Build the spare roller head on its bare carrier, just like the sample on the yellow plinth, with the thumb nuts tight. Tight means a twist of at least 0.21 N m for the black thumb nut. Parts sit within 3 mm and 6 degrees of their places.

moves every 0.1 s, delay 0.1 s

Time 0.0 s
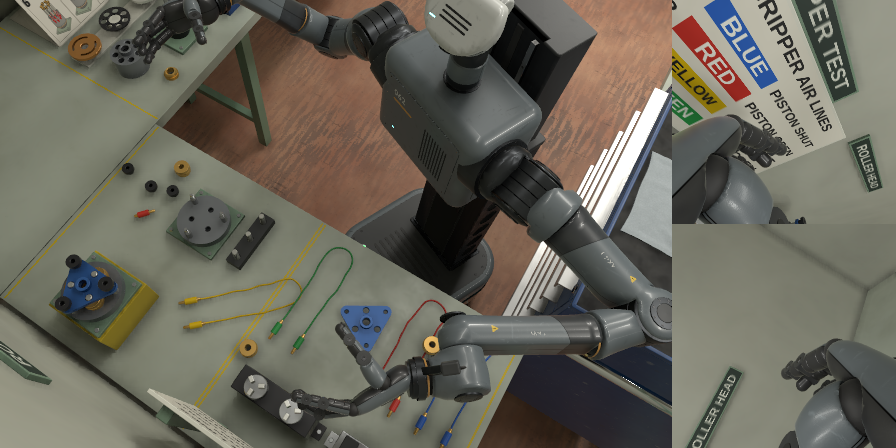C566 R422698429497487401401514501096t517487622i529606624m506607625r482607621e496772498 L492712286417486553555479581096t517513622i529394624m506393625r482393621e630732307

hold
R500498500 L500498500
R500495500e500495500 L500495500e500495500
R500490500e501489500 L500490500e500489500
R500485500e501484500 L500485500e500484500
R501480500e500481500 L500480500e500481500
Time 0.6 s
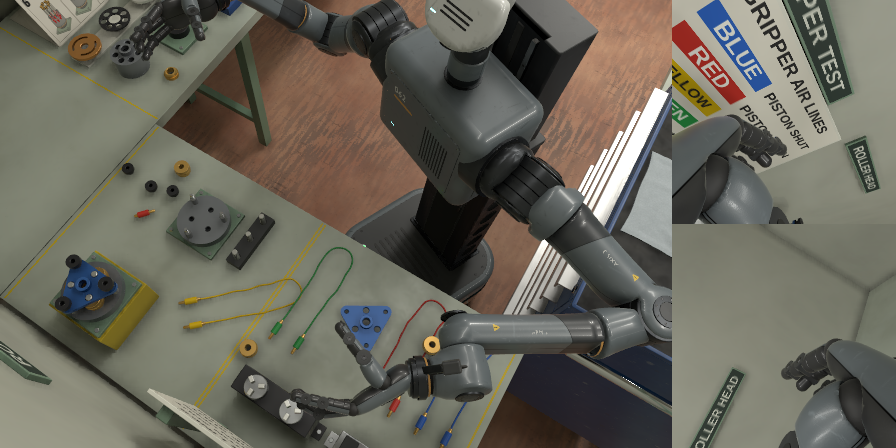C566 R421693429497487401401514501096t517487622i529606624m506607625r482607621e496768499 L492708285417486553555479581096t517513622i529394624m506393625r482393621e630728307

R500476500e498478501 L500476500e500478500
R500474500e496476502 L500474500e500477500
R500477501e498478501 L500477500e500479500
R500480501e500480500 L500480500e500480500
R500480500e500480500 L501480500e500480500
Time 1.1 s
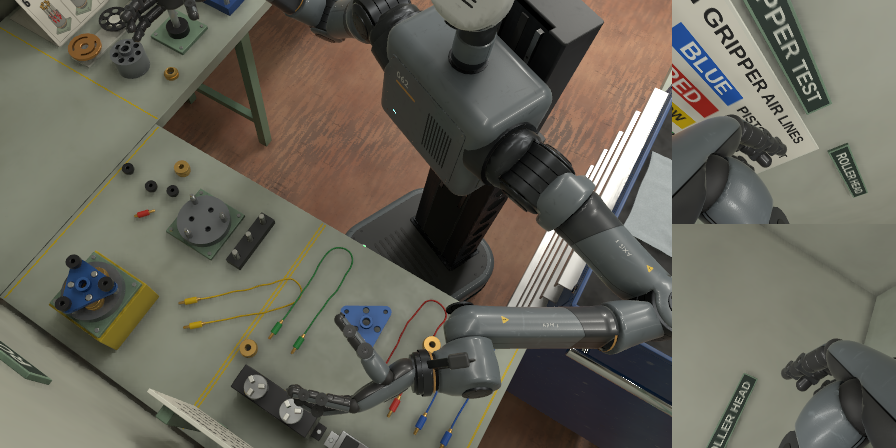C566 R422681429497487401401514501096t517487622i529606624m506607625r482607621e495756499 L492695285417486553555479581096t517513622i529394624m506393625r482393621e629716307

R500481499e500481500 L501481500e500481501
R500482500e501482499 L500482500e500482500
R500480500e500481500 L500480500e500480500
R500480500e500480500 L500480500e500480500
R500481500e501481500 L500481501e500481500
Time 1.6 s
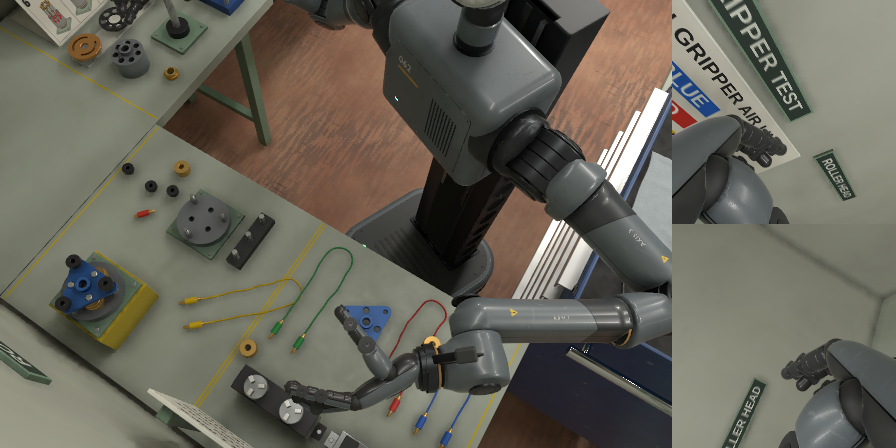C566 R421670429497487401401514501096t517487622i529606624m506607625r482607621e495745499 L492684285417486553555479581096t517513622i529394624m506393625r482393621e630705307

R500481500e501481500 L500480501e500481500
R500481500e501481500 L500481500e500480500
R500480500e500480500 L500481500e500480500
R500480500e500480500 L500480500e500480500
R500480500e500480500 L500480500e500480500
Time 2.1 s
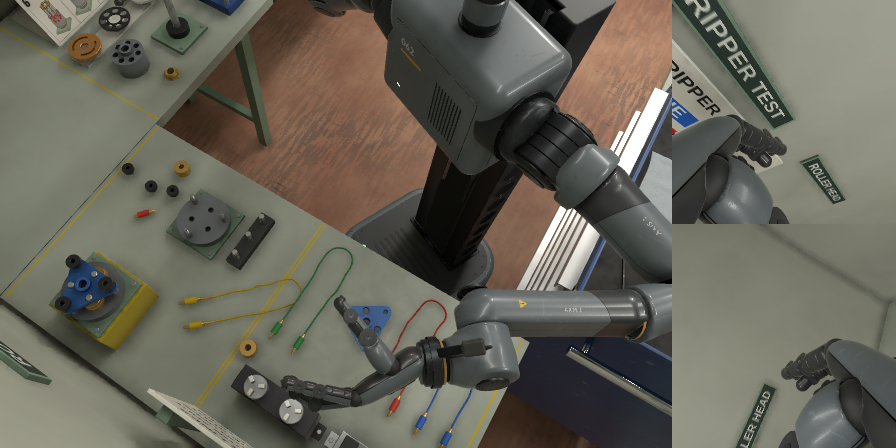C566 R421660429497487401401514501096t517487622i529606624m506607625r482607621e495736499 L492675286417486553555479581096t517513622i529394624m506393625r482393621e630696307

R500480500e500480500 L500479500e500480500
R500480500e500480500 L500480500e500480500
R500481500e501481499 L500481500e500481500
R500480500e501480499 L500480500e500480500
R501480500e501480499 L500480500e500479500
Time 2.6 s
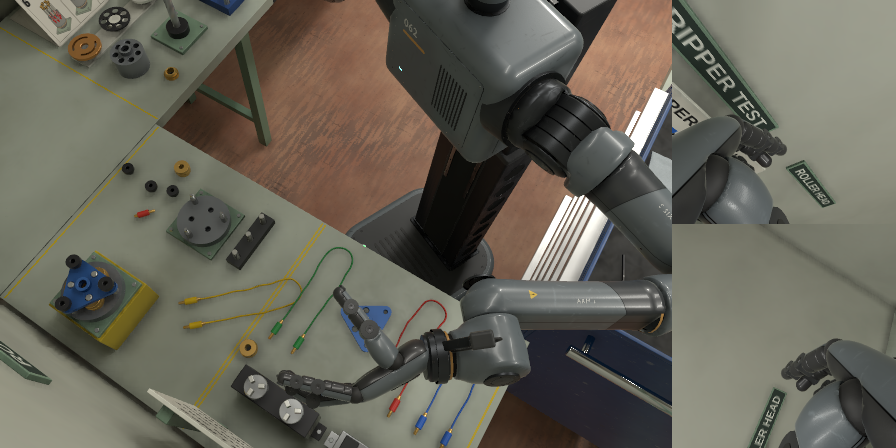C566 R421649429497487401401514501096t517487622i529606624m506607625r482607621e495725499 L492664286417486553555479581096t517513622i529394624m506393625r482393621e629685307

R501484500e503482499 L500484500e501480501
R500489501e504487499 L501490500e501486501
R500494500e502493499 L501494500e500493501
L500498500
hold
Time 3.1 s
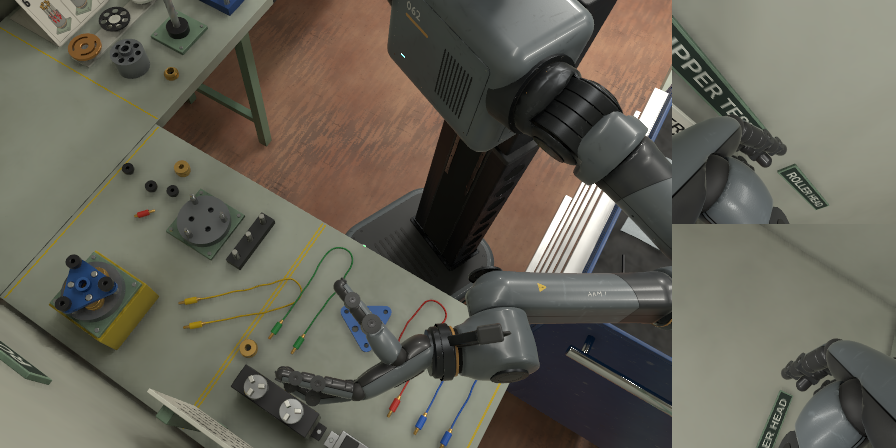C566 R422643429497487401401514501096t517487622i529606624m506607625r482607621e496718498 L492658286417486553555479581096t517513622i529394624m506393625r482393621e630677308

hold
hold
hold
B502500506
B507500520
B512500535
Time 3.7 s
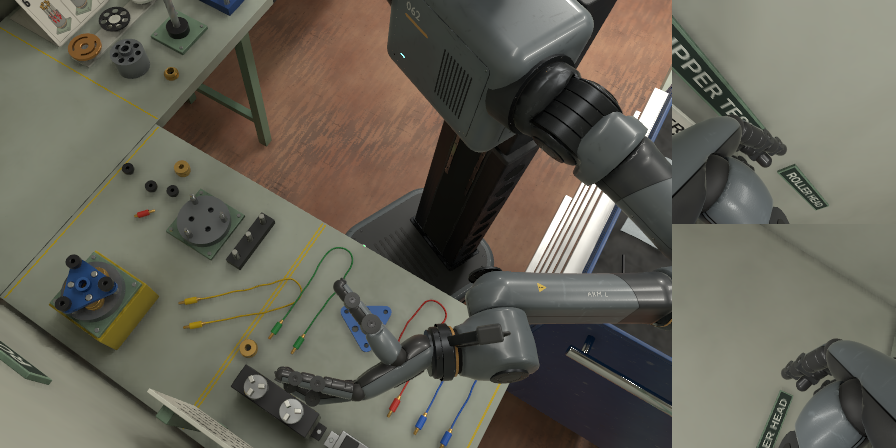C566 R422643428497487401401514501096t517487622i529606624m506607625r482607621e496718498 L492657285416486553555479581096t517513622i529394624m506393625r482393621e630677308

L499501497 B513500539
B509500527
hold
L502498504
hold
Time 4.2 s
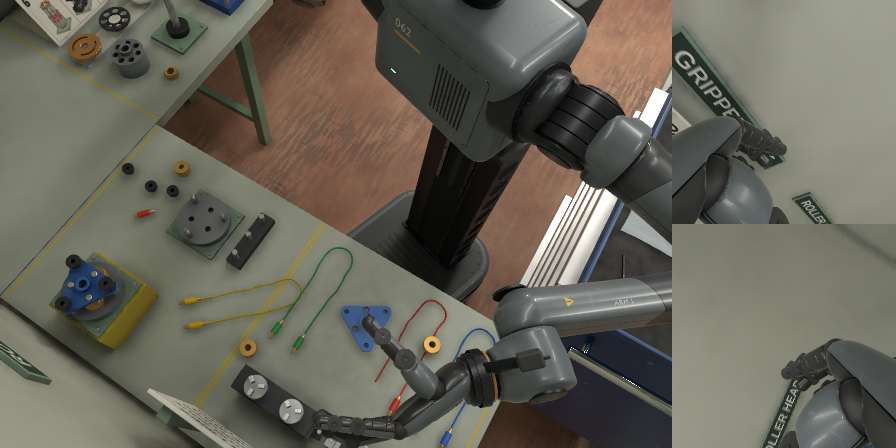C566 R416643409507488401401514491096t517487622i529606624m506607625r482607621e484718488 L501658274411486544546479586096t517513622i529394623m506393625r482393621e637677312

L500498503
hold
hold
hold
hold
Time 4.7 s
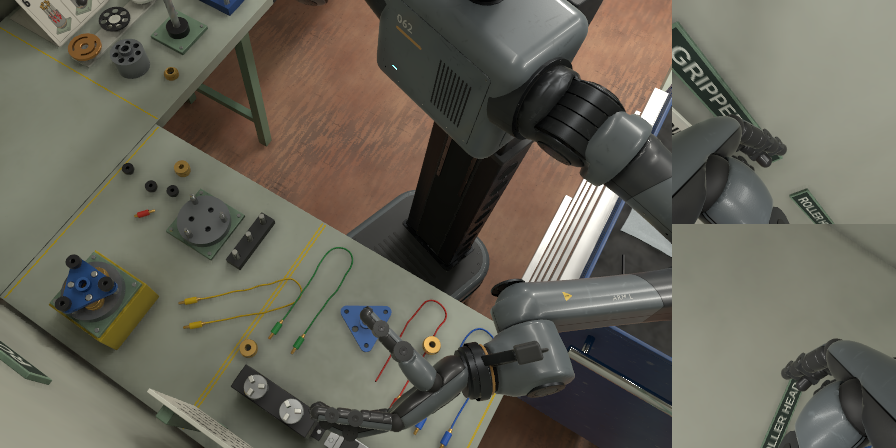C566 R417643411507487401401514492096t517487622i529606624m506607625r482607621e484718488 L500658276412486545547479586096t517513622i529394623m506393625r482393621e636677311

hold
hold
hold
Rr501494501
Rr503467498
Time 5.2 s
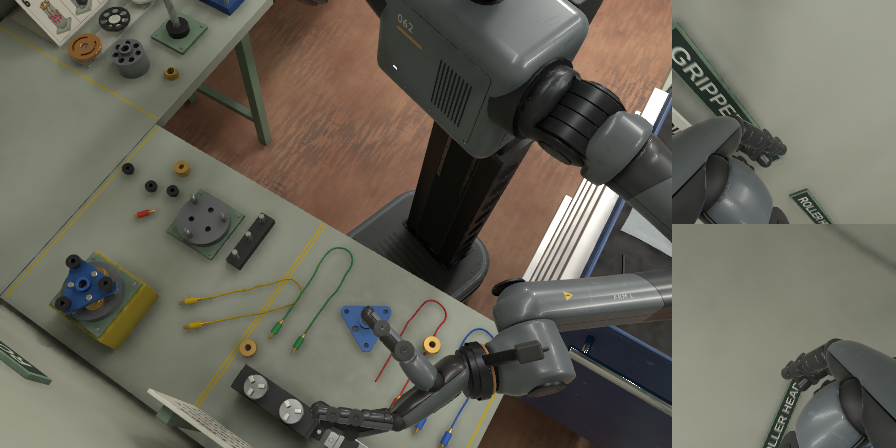C566 R417643412507487401401514491096t517487622i529606624m506607625r482607621e484718488 L501657276412486545547479586096t517513622i529394623m506393625r482393621e636677311

Rr505439475
Rr504447454
Rr501472452
hold
hold
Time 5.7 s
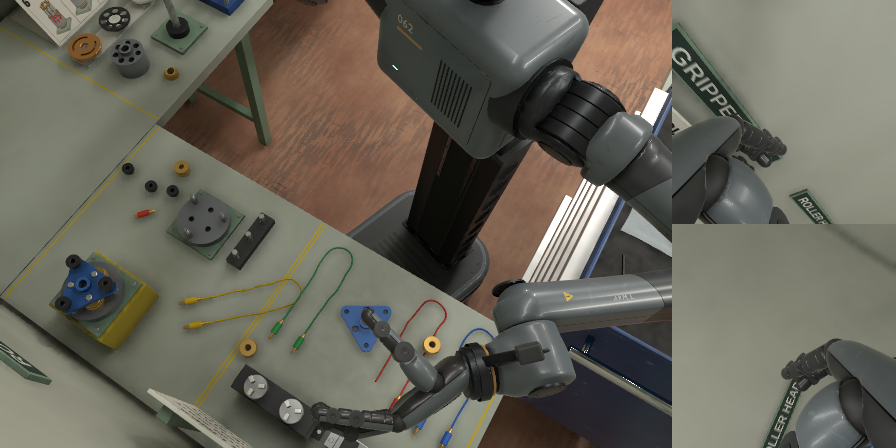C566 R417643412507487401401514491096t517487622i529606624m506607625r487541578e484718488 L501657276412486545547479586096t517513622i529394623m506393625r482393621e636677311

Rr500500496
hold
R501499499499499499500
R503497496498498497500
R505495492497497495500e497493506
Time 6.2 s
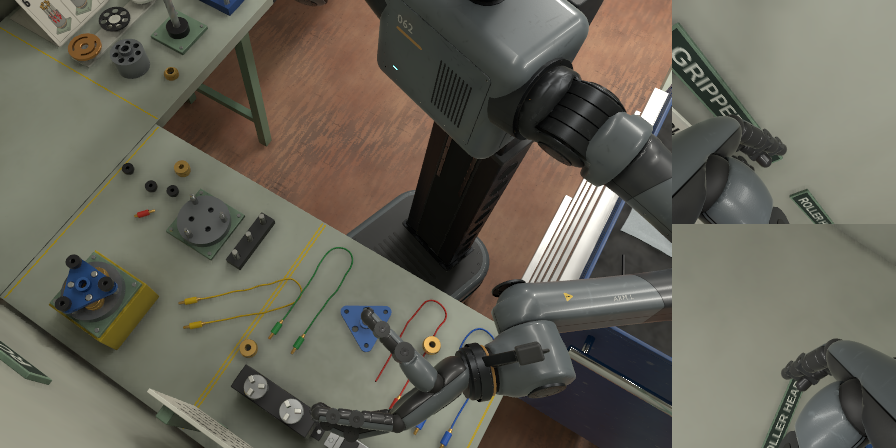C566 R417643411508486401402515490096t517487622i529606624m506607625r487540567e484718488 L501657276412486545547479586096t517513622i529394623m506393625r482393621e636677311

R507494488496496493500e497490510
R510493485496495491500e495488510
R513492482495494488500e494486511
R514493480494493484500e493483512
R515495477493492481500e493481513
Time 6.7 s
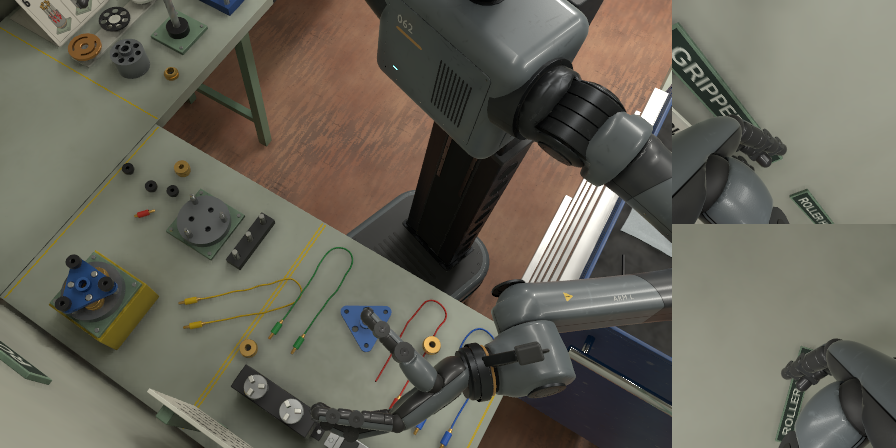C566 R423639403513476404407531480096t517487622i529606623m506607625r487540567e482712493 L501657276412486545547479586096t517513622i529394623m506393625r482393621e636677311

R516497474493491479500e492478514
R518499472494490475500e491474514
R519503471495490471500e490472513
R520508470496491468500e490470512
R520513469497492465500e490467511
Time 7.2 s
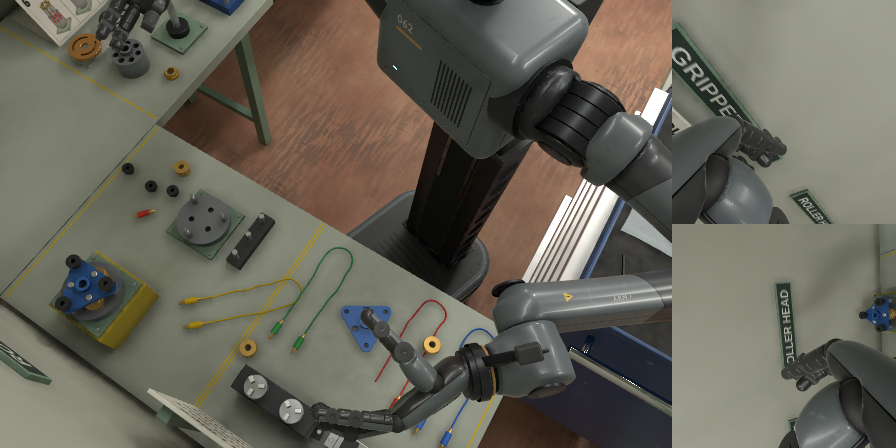C566 R432638388513458410436566460096t517487622i529606623m506607625r487540567e477699500 L501657276412486545547479586096t517513622i529394623m506393625r482393621e636677311

R520519469499494462500e490464510
R520525471501495459500e491463508
R520530473502497456500e491460505
R519536476504500454500e491460502
R518542479506502453500e491459499
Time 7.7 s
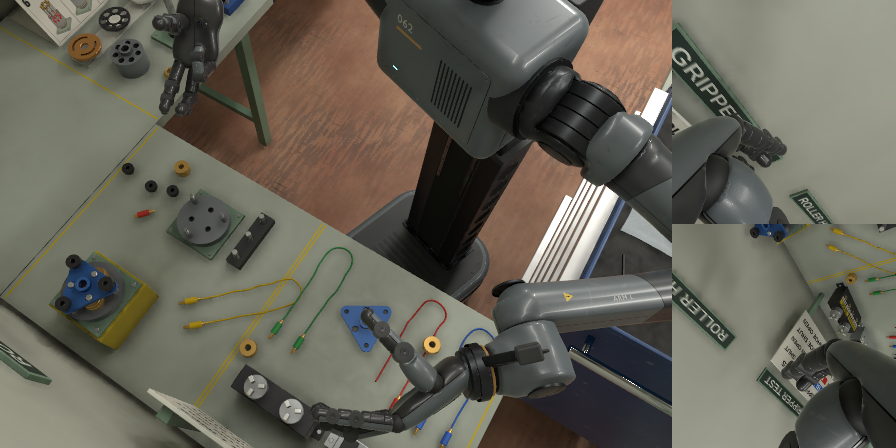C566 R443653371481459411511590457096t517487622i529606623m506607625r487540567e471675505 L501657276412486545547479586096t517513622i529394623m506393625r482393621e636677311

R518546483508505452500e491460497
R518549488510508452500
R518552493511511452500
R518552498512514454500
R517552503513517456500
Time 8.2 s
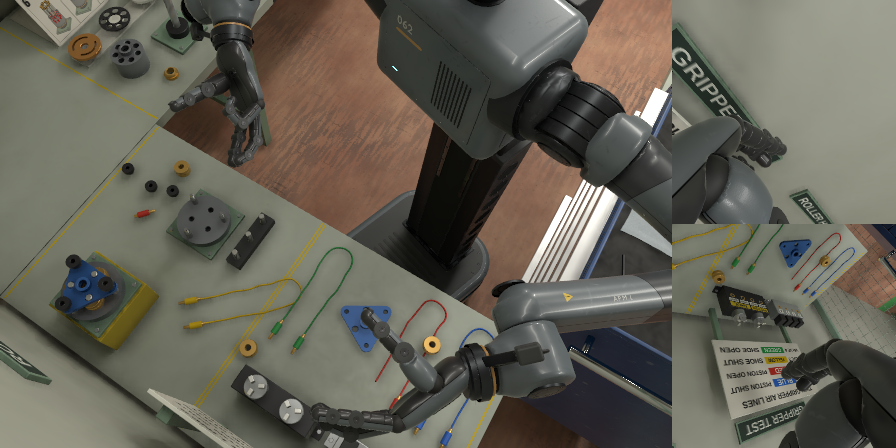C566 R451682366448508415573555460096t517487622i529606623m506607625r487540567e467652501 L501657276412486545547479586096t517513622i529394623m506393625r482393621e636677311

R517551508513519458500
R516548511513521461500
R514544514513522464500e496471482
R513541516512523467500e496474481
R511536518512523471500e498476482
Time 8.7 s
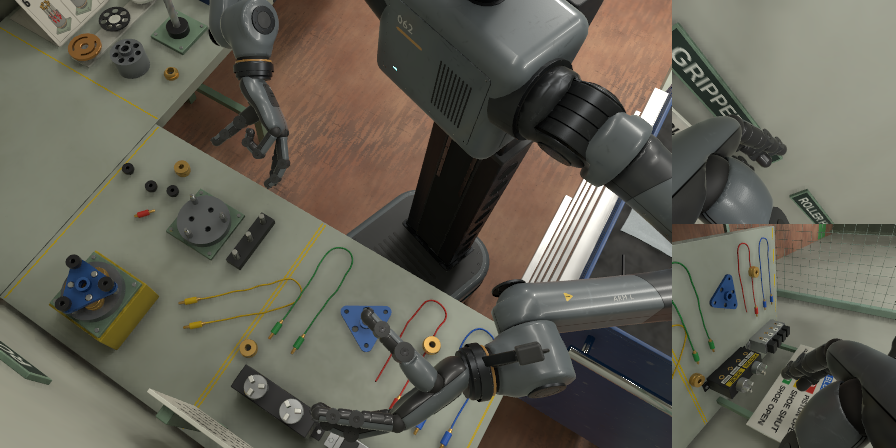C566 R459708372445561443578513438096t517487622i529606623m506607625r487540567e465639493 L501657276412486545547479586096t517513622i529394623m506393625r482393621e636677311

R511533518511522474500
R509528517510521478500
R507524517509520482500
R505520515508518485500
R504516513506515488500
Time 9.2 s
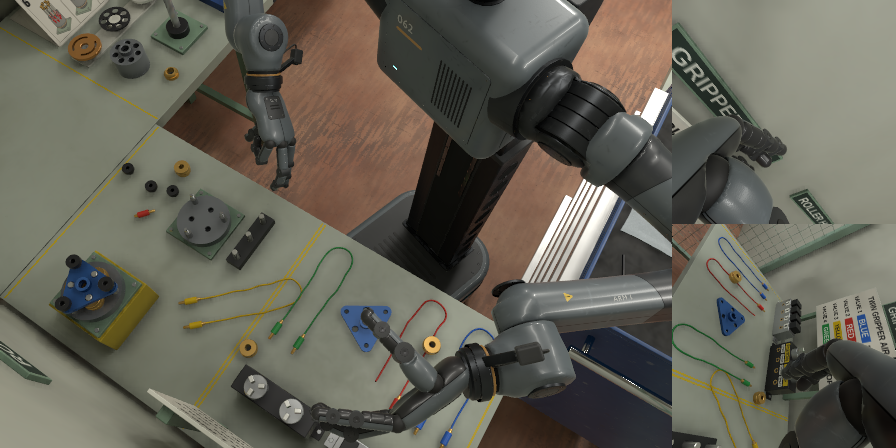C566 R465726384463591480546499411096t517487622i529606623m506607625r487540567e464626482 L501657276412486545547479586096t517513622i529394623m506393625r482393621e636677311

R503512511505512491500
R502509508504509494500
R502506505502506496500
Re500496496
R500500501
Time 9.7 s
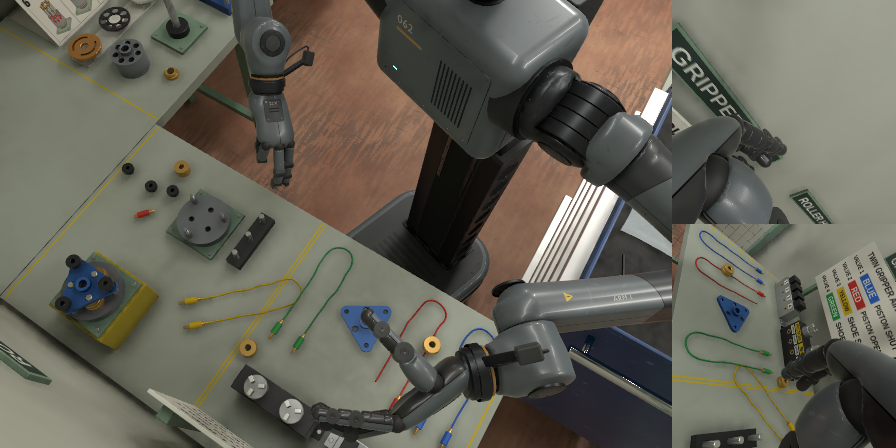C566 R466730388471595490532499405096t517487622i529606623m506607625r487540567e463625479 L501657276412486545547479586096t517513622i529394623m506393625r482393621e636677311

hold
R500500500501500500500
hold
R501499499
R506496496498498498500
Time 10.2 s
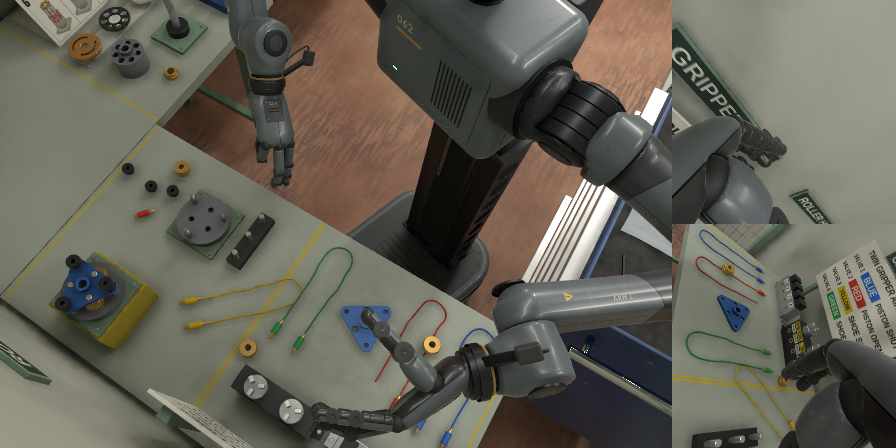C566 R466730388471595490532500405096t517487622i529606623m506607625r487540567e464623478 L501657276412486545547479586096t517513622i529394623m506393625r482393621e636677311

R514491491496495495500
R522485488496493493500
R526479487496491492500e498514513
R526475489496491493500e499521519
R519474494497492495500e501524522
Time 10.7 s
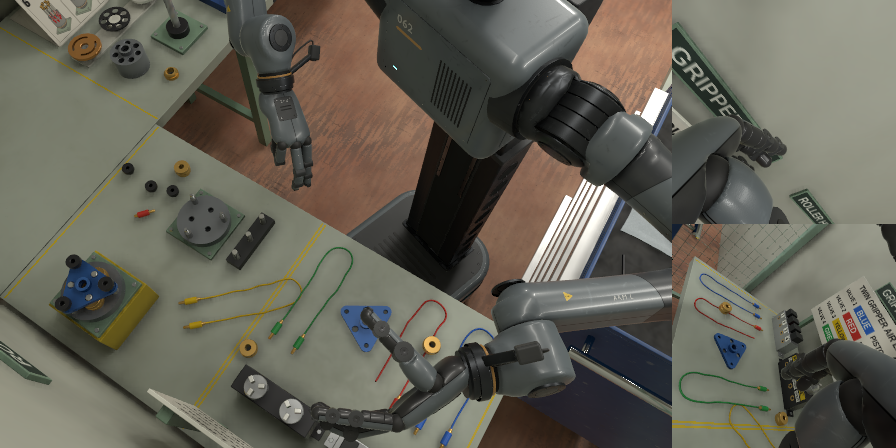C566 R478721381484597480543489411096t517487622i529606623m506607625r487540567e463630484 L501657276412486545547479586096t517513622i529394623m506393625r482393621e636677311

R509475500500495498500e502526524
R498477505502499501500e505525524
R485480509503504504500e509522523
R478482511504507507500e510519520
R473485512504510507500e510515517
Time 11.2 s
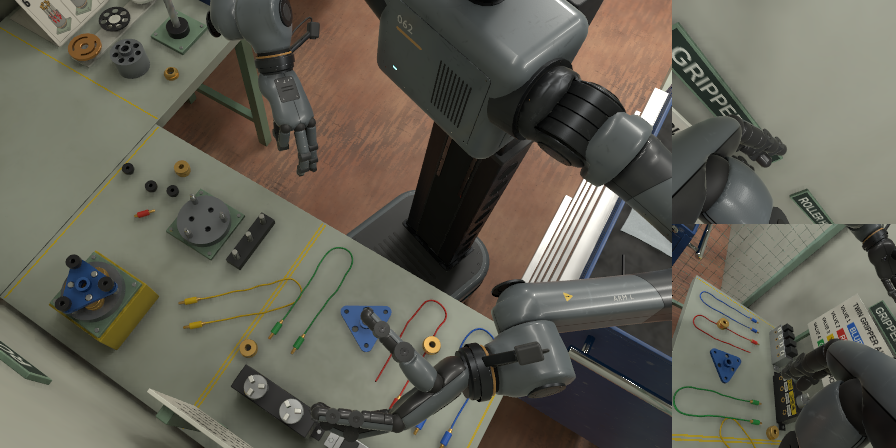C566 R477710383482597482545492411096t517487622i529606623m506607625r487540567e465641495 L501657276412486545547479586096t517513622i529394623m506393625r482393621e636677311

R474488511504510507500
R480491508503508505500
R488495505501505503500
hold
hold
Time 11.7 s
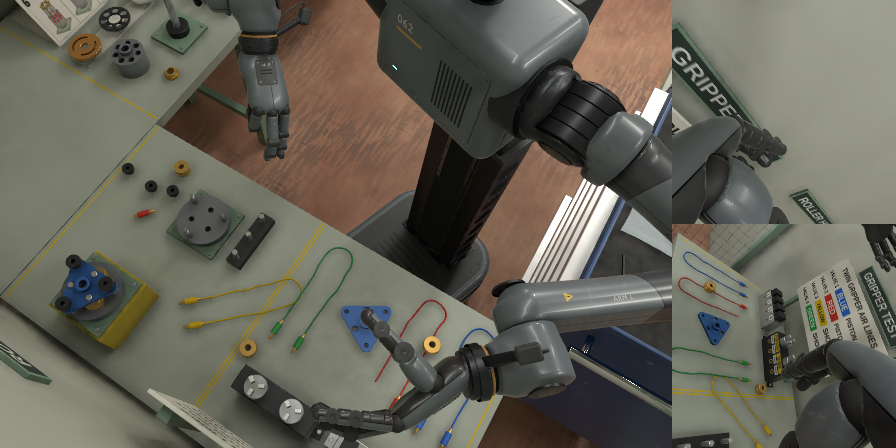C566 R466705388471595489532499405096t517487622i529606623m506607625r487540567e469647501 L501657276412486545547479586096t517513622i529394623m506393625r482393621e636677311

hold
hold
hold
Re498507499
Re497512500
Re497513501
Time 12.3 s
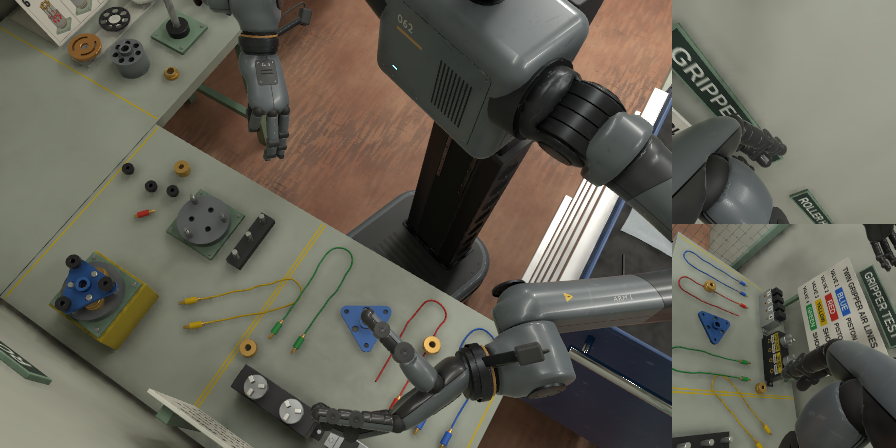C566 R466705388471595490532500405096t517487622i529606623m506607625r487540567e469650502 L501657276412486545547479586096t517513622i529394623m506393625r482393621e636677311

R500500500500501500500e496516501
R500500500e496517500
Re496520500
Re495528499
Re494533498
